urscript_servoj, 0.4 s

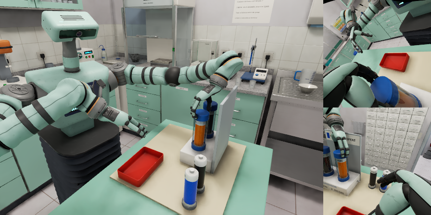R joints 76 57 -41 123 -136 82 -116, 477 -35 216, -6 60 -80, 100 10 0, 81, tips 13 -10 103, 18 89 104, 3 90 105. L joints 92 41 -34 41 159 -146 -20, 594 201 216, -1 0 -100, 31 95 0, 52, tips 14 -6 105, 18 -71 105, 3 -71 105. Torso joints 223. Base. Camera 903 -378 536, -60 68 -42, 75 66 0
servoj([1.3217, 0.9911, -0.7147, 2.1420, -2.3819, 1.4381, -2.0225]) # right
rq_move(0) # right
set_thumb([0.013, -0.010, 0.103]) # right
set_index([0.018, 0.089, 0.104]) # right
set_middle([0.003, 0.090, 0.105]) # right
servoj([1.6041, 0.7105, -0.6012, 0.7139, 2.7777, -2.5420, -0.3574]) # left
rq_move(89) # left
set_thumb([0.014, -0.006, 0.105]) # left
set_index([0.018, -0.071, 0.105]) # left
set_middle([0.003, -0.071, 0.105]) # left
set_torso([0.223])
set_base([0.000, 0.000, 0.0000])

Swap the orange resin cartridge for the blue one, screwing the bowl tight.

servoj([1.3215, 0.9907, -0.7148, 2.1412, -2.3817, 1.4377, -2.0229]) # right
servoj([1.5325, 0.7609, -0.5552, 0.8732, 2.6285, -2.3596, -0.2890]) # left
rq_move(141) # left
set_thumb([0.015, -0.036, 0.099]) # left
set_index([0.017, -0.051, 0.102]) # left
set_middle([0.004, -0.061, 0.104]) # left
set_base([0.000, 0.000, -0.0001])
